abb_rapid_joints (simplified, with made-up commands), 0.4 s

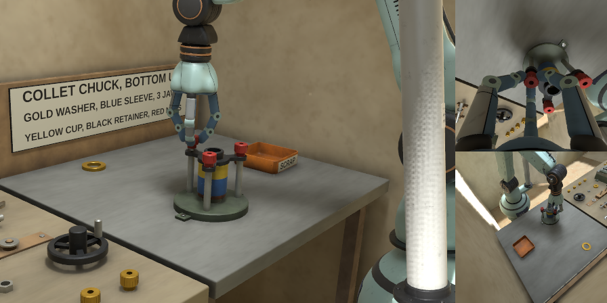R joints -16 6 107 -3 56 -167, 397 112 132, -1 0 -100, -100 -7 1, 20, tips 0 -18 146, 16 9 146, -15 8 146. Torso joints 192. Base. Camera -307 941 434, 57 -77 -29, -79 -61 6
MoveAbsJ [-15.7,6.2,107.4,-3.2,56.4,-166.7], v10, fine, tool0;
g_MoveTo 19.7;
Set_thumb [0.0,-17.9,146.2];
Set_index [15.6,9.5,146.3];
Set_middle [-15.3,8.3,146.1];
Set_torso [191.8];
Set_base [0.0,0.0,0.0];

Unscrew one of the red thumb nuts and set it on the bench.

MoveAbsJ [-15.2,4.7,104.8,-2.5,60.2,-161.7], v80, fine, tool0;
g_MoveTo 4.3;
Set_thumb [0.0,-10.9,143.2];
Set_index [6.0,4.4,142.0];
Set_middle [-7.4,2.6,141.9];
